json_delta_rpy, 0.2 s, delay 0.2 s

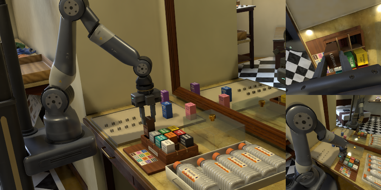R 356 -190 122, 0 0 -100, 100 -7 0, 32. Base. Camera -308 -1479 700, 43 85 -31, 87 -48 -10

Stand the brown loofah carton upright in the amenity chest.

{"arm": {"position": {"x": -1.0, "y": 0.1, "z": -14.3}, "grip": 0.25}}
